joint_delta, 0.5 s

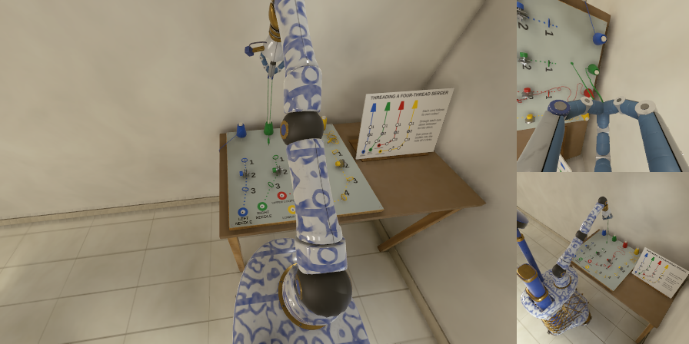R joints 1 51 14 10 -11 95 18, 710 17 1149, 42 4 -91, 88 -28 39, 0, tips 0 -6 135, 5 4 135, -6 4 135. Torso joints 438. Base. Head -6 51. Camera 15 142 1456, 62 -7 -78, -11 -99 0

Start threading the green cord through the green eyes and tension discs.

R500500500500500500500501t500507496i491494493m508496494 B500500500 E501500
